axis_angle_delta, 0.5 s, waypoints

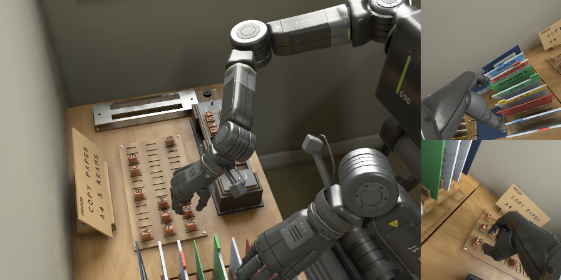R 589 -72 80, -1 0 -100, 99 -15 -1, 14, tips 15 26 124, 15 68 126, 7 44 74, -10 40 66, -21 39 59. L 551 231 324, -1 0 -100, -100 0 1, 96, tips 15 12 123, 21 -106 124, 4 -106 125, -13 -107 122, -28 -104 102. Base. Camera 777 508 1015, -25 -61 -75, -93 37 1

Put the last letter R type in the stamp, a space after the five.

right position: 0.2 0.4 -5.3; rotation: 0.36 -0.92 0.16 0.5; gripper: 1.4; thumb: 0.0 0.0 0.0; index: 0.0 0.0 0.0; middle: 0.0 0.0 0.0; little: 0.0 0.0 0.0
left position: 0.0 -0.1 0.0
base: 0.0 0.0 0.0
